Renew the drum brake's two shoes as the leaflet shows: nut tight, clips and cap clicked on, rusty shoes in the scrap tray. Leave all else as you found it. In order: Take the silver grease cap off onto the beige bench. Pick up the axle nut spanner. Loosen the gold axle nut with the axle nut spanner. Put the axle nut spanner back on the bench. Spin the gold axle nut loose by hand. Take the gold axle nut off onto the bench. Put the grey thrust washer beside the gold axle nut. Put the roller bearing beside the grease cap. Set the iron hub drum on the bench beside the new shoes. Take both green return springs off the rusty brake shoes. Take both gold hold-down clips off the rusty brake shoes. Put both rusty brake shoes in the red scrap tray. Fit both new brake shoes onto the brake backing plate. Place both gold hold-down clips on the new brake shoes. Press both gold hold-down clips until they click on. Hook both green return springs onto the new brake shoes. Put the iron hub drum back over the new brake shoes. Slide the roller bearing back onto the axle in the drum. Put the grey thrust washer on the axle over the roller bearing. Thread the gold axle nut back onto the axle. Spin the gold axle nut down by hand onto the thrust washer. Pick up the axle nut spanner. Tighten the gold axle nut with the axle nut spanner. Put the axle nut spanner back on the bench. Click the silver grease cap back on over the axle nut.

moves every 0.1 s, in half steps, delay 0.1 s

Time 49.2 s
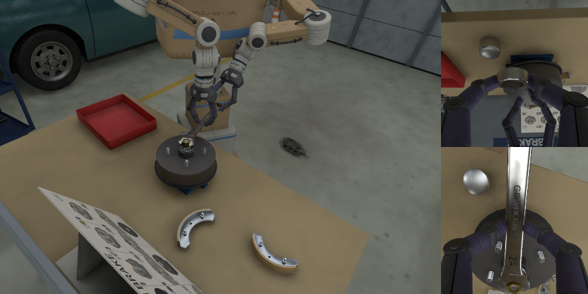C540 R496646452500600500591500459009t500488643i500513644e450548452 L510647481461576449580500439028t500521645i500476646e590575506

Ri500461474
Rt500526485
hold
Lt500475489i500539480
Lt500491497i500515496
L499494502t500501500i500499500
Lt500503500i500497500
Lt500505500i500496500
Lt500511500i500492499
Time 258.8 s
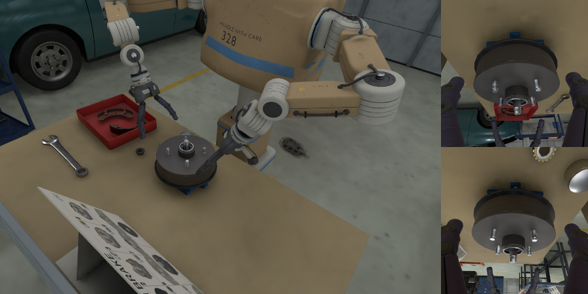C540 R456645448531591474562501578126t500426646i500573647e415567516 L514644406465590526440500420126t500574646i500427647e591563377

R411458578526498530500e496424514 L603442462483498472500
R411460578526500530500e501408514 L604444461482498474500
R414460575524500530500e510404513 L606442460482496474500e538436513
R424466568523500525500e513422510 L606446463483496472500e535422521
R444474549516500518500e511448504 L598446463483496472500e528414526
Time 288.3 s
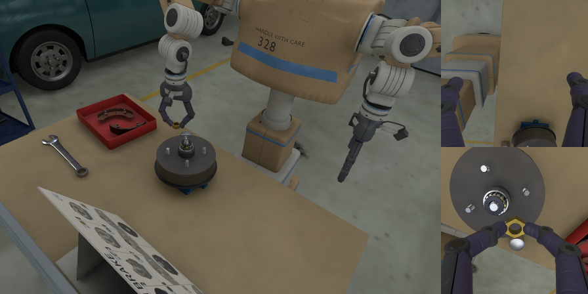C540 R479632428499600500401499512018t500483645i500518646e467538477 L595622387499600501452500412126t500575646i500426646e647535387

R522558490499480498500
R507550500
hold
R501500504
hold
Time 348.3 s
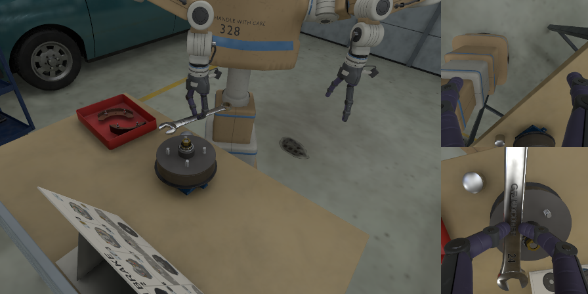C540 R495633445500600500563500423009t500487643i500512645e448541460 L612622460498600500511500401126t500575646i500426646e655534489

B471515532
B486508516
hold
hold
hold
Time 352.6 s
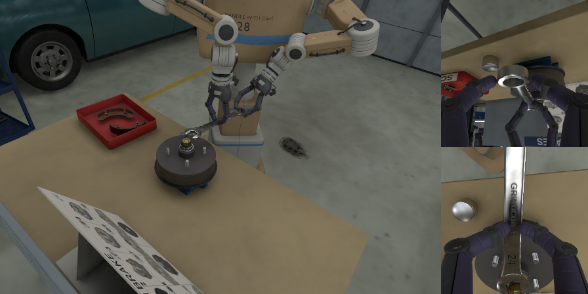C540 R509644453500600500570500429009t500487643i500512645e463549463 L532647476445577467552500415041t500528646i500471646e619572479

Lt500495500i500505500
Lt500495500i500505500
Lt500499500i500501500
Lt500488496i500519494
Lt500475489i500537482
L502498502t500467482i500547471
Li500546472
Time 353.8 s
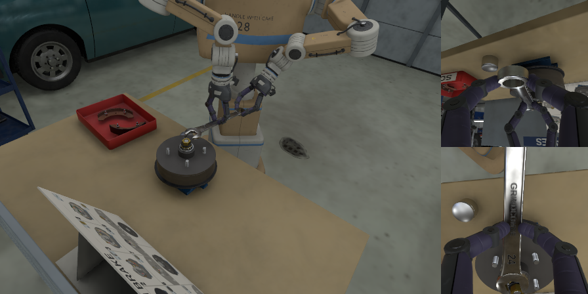C540 R509644453500600500571500429009t500486643i500512645e463549463 L532647476445577466553501415028t500522645i500477646e619572479

R492498497 L490490503
R493498493 L492494497
R497498494 L497498496
R498498498 L500500498
R500500500 L500502502498500500500e498500500
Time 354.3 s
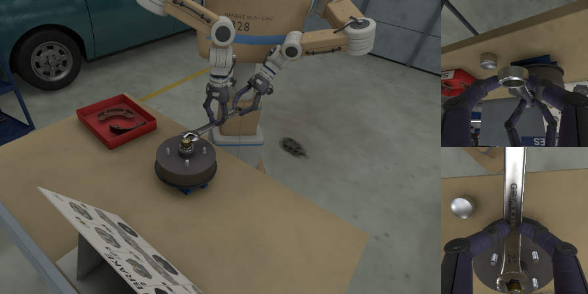C540 R508644452501600500572500431009t500486643i500512645e462549463 L530646475446577466554501416028t500522645i500477646e616571478

R500502502 L502502502e498500502
L502500504e502500500
R502498502
hold
hold
R500498502
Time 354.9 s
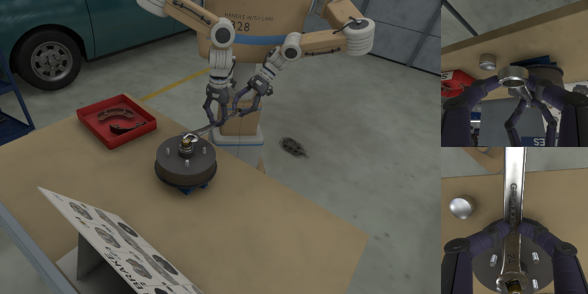C540 R508645451500600500572500430009t500486643i500512645e462550463 L530647475446577465555500416028t500522645i500477646e616571478

R500498502500498500500t500519490i500471482 L500496502
R498498500t500502499i500494496
R498498498t500490502i500511501 L498496500
R496500496t500488503i500515502 L498496496
R495500495t500487503i500516503 L497496494
R493500495i500507501 L495496493
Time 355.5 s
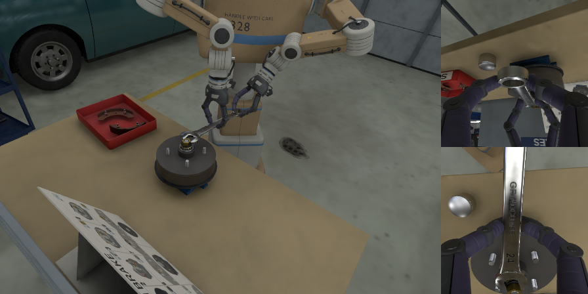C540 R507646450501600500572500431029t500476646i500522646e461550463 L530647474446577465555500416028t500522645i500477646e615571478

R493500495t500499500 L495496493
R493500495i500499500 L495496493
R495500493 L495494491
R495500493t500501500 L495494491
R493500493 L493496489
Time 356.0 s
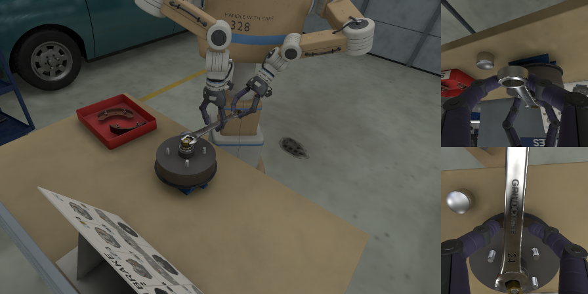C540 R505646448500600500573500431035t500474646i500525646e460551463 L529647472446577465554500416028t500521645i500477646e615571478

R491500493 L491496489
L491496491
R496498500 L491496491
hold
hold
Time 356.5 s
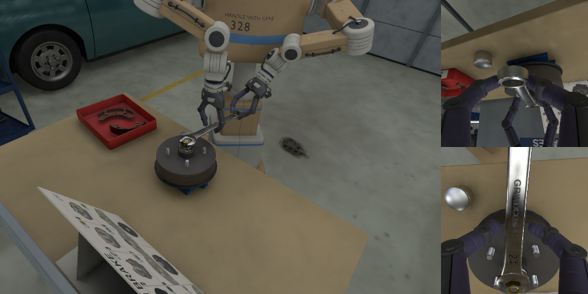C540 R504647447500600500572500431034t500474646i500525646e460551463 L528647470446577465554500416028t500521645i500476646e615571478

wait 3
R498498502
hold
hold
L497496494
R500498500500502500500 L499496490500504500500
R502498498500504500500 L503496490500506500500
R502498498500504500500 L505494491500506502500
R502498500500504500500 L505496489500506502500
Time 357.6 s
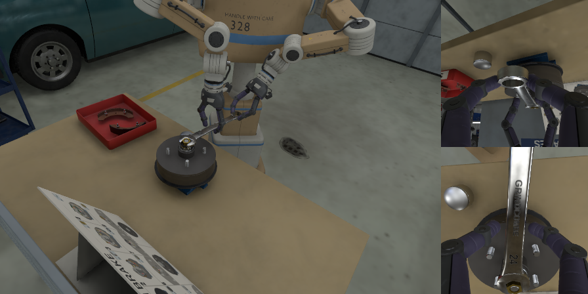C540 R504647446500600500572500430034t500474646i500525646e460551463 L528647469446577467553500415028t500521645i500476646e616571478

R502496500500504500500 L507498491500506500500
R504496500500504500500 L509496493498506500500
R504496500500506500500 L509496493498506500500
R504498500 L509496491500506502500
R504498500498504500500 L509496491500506502500
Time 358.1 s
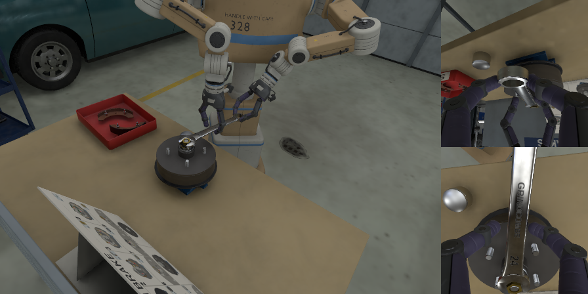C540 R505647446500600501569500427034t500474646i500525646e461551463 L530647466444577469548500413028t500522645i500477646e620570479

R504498498498504500500 L509498491500506500500
R504496498500504500500 L507498493500506500500
R502496498500504500500 L507496491500506500500
R502498500500506500500 L509496491500506500500
R504498498500506500500 L509496491500508500500t500469485i500548471
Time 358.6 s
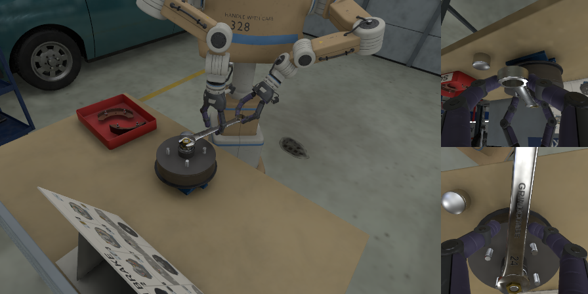C540 R506647445500600500566500425034t500474646i500525646e461552463 L532647464442577472544500410028t500521645i500476646e624570480

R504498498500506500500 L509498491
R504496498 L509498491500506500500
R504496498500506500500 L507496491500506500500
R504496498500506500500 L507496491498506500500
R502498498500506500500 L509496489498506502500e510490501
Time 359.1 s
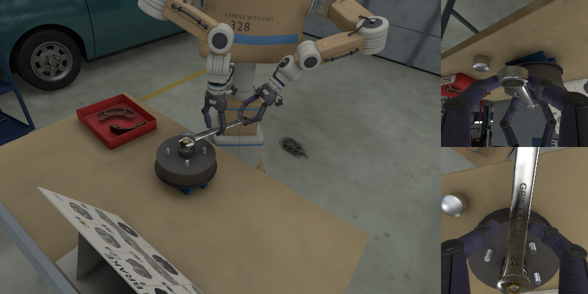C540 R507647444500600500562500422034t500474646i500525646e463552462 L534647462441577475539500408028t500521645i500476646e626569480

R502498498498506500500e510496499 L509498489500506502500e506494501
R502498498498506500500 L507496489500508500500e508494501
R504496498500504500500 L507496491500506500500
R504498498500506500500 L507498489500506500500
R504496497500506500500 L507496489500506500500
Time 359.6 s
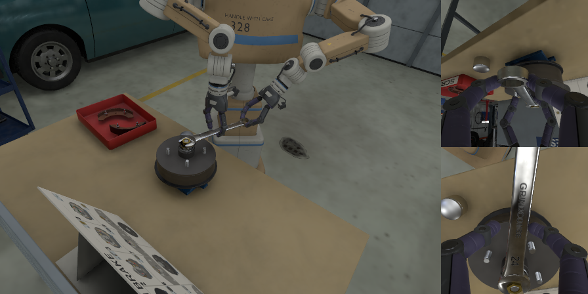C540 R508647443501600500558500419035t500474646i500525647e464552462 L536647459440577478534500406028t500521645i500476646e628568480

R504498498500506500500 L507496489500506500500
R504498498500506500500 L507496489500506500500
R502498498500506500500 L507496489498506500500
R502498496500506500500 L507496489498506500500
R502496496500506500500 L507496489500506500500
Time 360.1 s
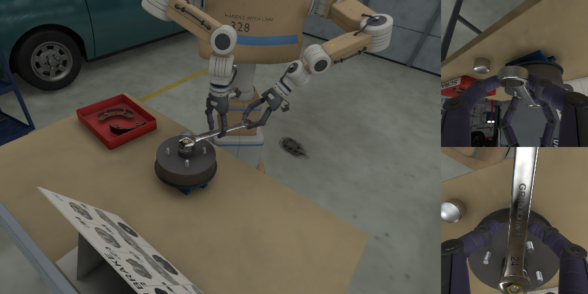C540 R509647441500600500553500415035t500474646i500525647e465552462 L538647456439577481529500404028t500521645i500476646e629568481

R504496498500506500500 L507496489500506500500
R504498498 L508498487500506500500
R502498498498504500500 L508498487500506500500
R502498496498506500500 L508496487500506500500
R502498496500506500500 L507496489498506500500
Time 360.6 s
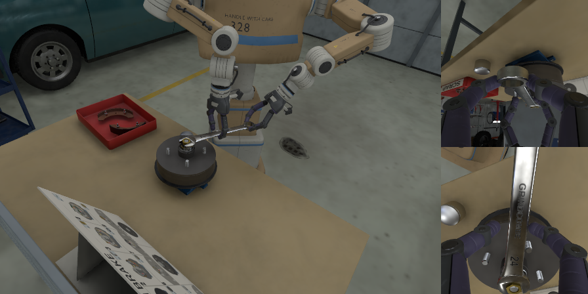C540 R509647440500600500550500413034t500474646i500525647e466553462 L539647454438577485524501403028t500521645i500476646e630567481

R502498498500506500500 L508496487498506500500
R502496498500506500500 L508496487500506500500
R502496498500506500500 L506496487500506500500
R502498496500506500500 L506498487498506500500
R502498498500506502500 L506498487498506500500
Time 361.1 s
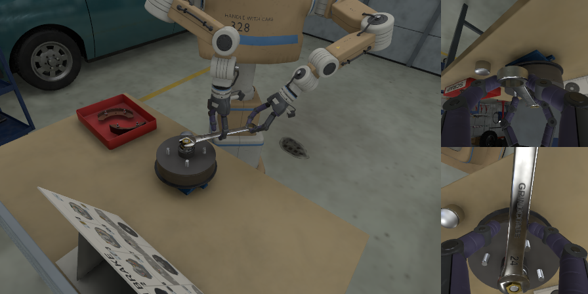C540 R510647439501600500544500410034t500474646i500525647e467553462 L541647451437577488519501402028t500521645i500476646e629567481

R502498498500506502500 L506496487500506500500
R502498498500506500500 L506496487500506500500
R502498496500506500500 L506496487500506500500
R502498496500506500500 L506498487498506500500
R502498498500506500500 L506496487498506500500
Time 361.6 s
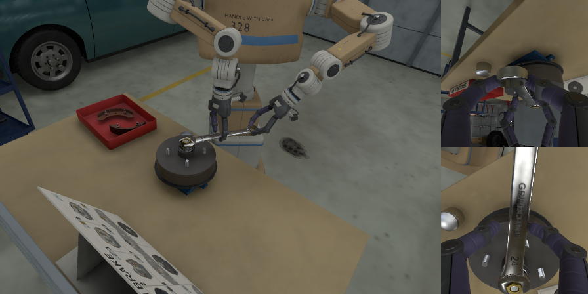C540 R511647438500600500540500408034t500474646i500525647e469554462 L542647448437577491514501401028t500521645i500476646e629567480

R502496498498506500500 L506496487498506500500
R502496496498506500500 L506496487500506500500
R502496496500504500500 L506498487500506500500
R502498498500506500500 L506498487500506500500
R502498498500506500500 L506496487498506500500
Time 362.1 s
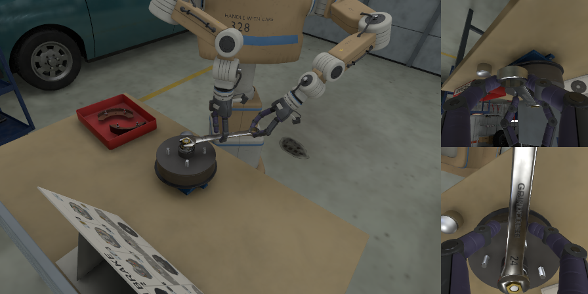C540 R511647436500600500535500406034t500474646i500525647e470554462 L543647445436577495509501400028t500521645i500476646e627566480

R502498496500506500500 L504496486498506500500
R502496496500506500500 L504496486498506500500
R500496496500506500500 L504496486500506500500
R500498498 L504496484500506500500
R500498498498504500500 L504498484498506500500t500471486i500549469
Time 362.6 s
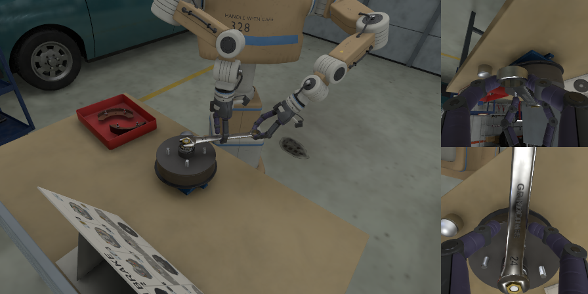C540 R512647435500600501530501405034t500474646i500525647e471555462 L544647442436577499503501400028t500520644i500475646e624567479

R502498496498506500500 L506498483498506500500
R502498496500508500500 L506496481498504500500t500474487
R500498502500500500500 L500498500500500500500
R500498504500500500500 L502496504498500500500t500476489
hold
